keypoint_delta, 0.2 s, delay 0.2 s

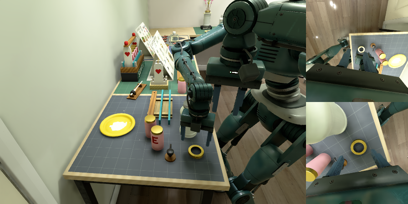R 134 493 483, -1 100 -1, 93 1 -37, 82. L 167 263 362, -1 100 0, -93 -1 36, 38. Base. Camera 1316, -3 54 84, 100 5 0

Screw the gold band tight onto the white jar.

R508539498508500498491501505 L500500500 B500500500
